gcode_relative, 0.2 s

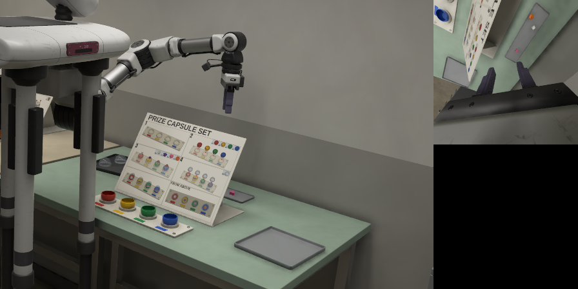R 550 -394 1192, 0 0 -100, 84 55 0, 46. Base. Camera -1320 -1204 1610, 88 39 -26, 43 -90 10

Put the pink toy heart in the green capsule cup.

G91 G1 X8.7 Y2.9 Z-12.0 A0.0 B0.0 C1.7 S46.3
